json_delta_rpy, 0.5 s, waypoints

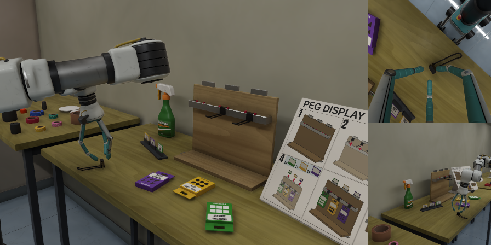R 419 16 44, 18 -5 -98, -25 96 -10, 38, tips 0 -25 200, 22 13 200, -22 13 200. Base. Camera -67 -1004 485, 63 73 -27, 76 -65 1

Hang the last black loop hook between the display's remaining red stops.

{"arm": {"position": {"x": -0.1, "y": -0.3, "z": -17.1}, "rotation": {"roll": 0.1, "pitch": 0.0, "yaw": -0.1}, "index": {"index_x": 0.2, "index_y": 0.2, "index_z": 0.1}, "middle": {"middle_x": 0.0, "middle_y": 0.1, "middle_z": -0.1}}, "base": {"forward": 0.0, "left": -0.1, "turn_left": 0.0}}
